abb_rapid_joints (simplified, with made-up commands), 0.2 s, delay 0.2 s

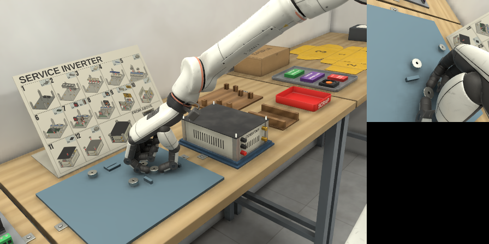R joints -12 21 105 33 29 -66, 659 209 -2, 0 0 -100, 78 63 0, 9, tips 24 44 155, 26 86 157, 9 62 106, -14 57 94, -30 56 85. Torso joints 425. Base. Camera 58 753 512, 60 -68 -42, -77 -64 -7
MoveAbsJ [-12.1,21.4,105.0,32.5,28.9,-66.3], v10, fine, tool0;
g_MoveTo 8.5;
Set_thumb [24.3,43.9,155.2];
Set_index [25.6,85.9,156.6];
Set_middle [8.9,61.6,105.5];
Set_ring [-14.0,57.3,94.2];
Set_little [-30.0,55.6,84.9];
Set_torso [424.6];
Set_base [0.0,0.0,0.0];

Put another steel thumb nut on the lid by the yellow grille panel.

MoveAbsJ [-12.0,21.2,105.0,32.1,29.1,-66.1], v10, fine, tool0;
g_MoveTo 0.0;
Set_thumb [25.2,50.8,151.9];
Set_index [26.5,79.0,153.4];
Set_middle [9.0,61.2,99.9];
Set_ring [-13.9,57.3,90.2];
Set_little [-29.2,56.1,80.3];
